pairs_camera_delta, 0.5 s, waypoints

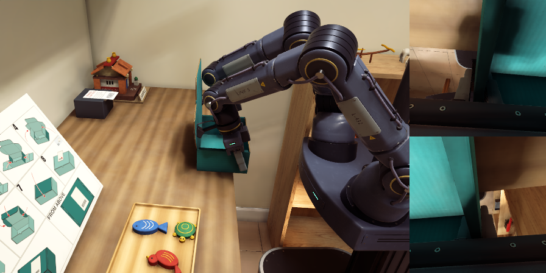R 114 -21 1154, 36 82 44, 5 -49 87, 9. L 111 81 953, 32 84 44, 5 -48 88, 17. Base. Camera 1393, 5 -87 -49

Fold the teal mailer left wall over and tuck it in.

R: position x=+0 y=+1 z=+0 rotation rx=+0.2 ry=+0.4 rz=-0.9 grip=-9 | L: position x=-3 y=+17 z=+10 rotation rx=+0.1 ry=+3.3 rz=-6.4 grip=-6 | base forward=+0 left=+0 turn_left=+0.0
